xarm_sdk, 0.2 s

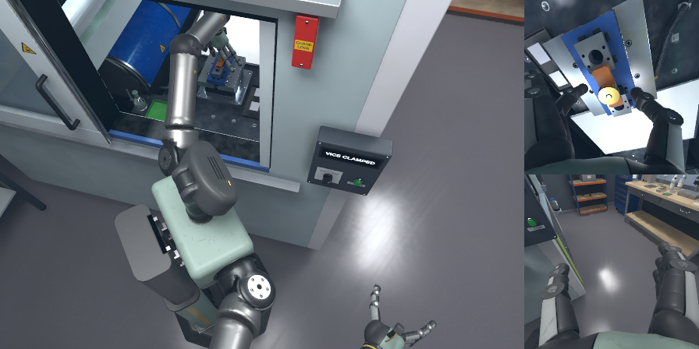R 400 -452 365, 89 27 -35, 32 -94 9, 126, tips 0 -75 145, 23 74 147, 0 74 147, -23 74 147. L 440 758 190, 0 0 -100, -36 93 0, 64, tips 0 38 145, 23 -99 133, 0 -43 147, -23 -100 131. Base. Camera 22 -382 1349, 23 41 -88, 88 -48 0
right.set_servo_cartesian([400.3, -452.0, 364.9, 165.9, -68.6, 32.1])
right.set_gripper_position(850)
right.move_thumb(0.0, -75.3, 145.1)
right.move_index(23.0, 73.7, 146.7)
right.move_middle(0.0, 73.7, 146.7)
right.move_ring(-23.0, 73.7, 146.7)
left.set_servo_cartesian([440.3, 757.8, 190.3, 179.9, 0.3, -159.0])
left.set_gripper_position(431)
left.move_thumb(0.0, 38.2, 144.7)
left.move_index(23.0, -98.6, 132.7)
left.move_middle(0.0, -43.4, 147.4)
left.move_ring(-23.0, -100.3, 130.8)
base.move(0.0, 0.0, 0.0)

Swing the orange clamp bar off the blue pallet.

right.set_servo_cartesian([399.6, -453.7, 364.4, 166.1, -68.8, 31.9])
right.move_index(23.0, 73.6, 146.8)
right.move_middle(0.0, 73.6, 146.8)
right.move_ring(-23.0, 73.6, 146.8)
left.set_servo_cartesian([439.8, 756.1, 192.1, 179.9, 0.3, -182.5])
left.set_gripper_position(384)
left.move_thumb(0.0, 38.3, 144.7)
left.move_index(23.0, -101.0, 130.1)
left.move_middle(0.0, -36.2, 146.3)
left.move_ring(-23.0, -103.0, 129.0)
base.move(-0.1, -0.3, 0.0)
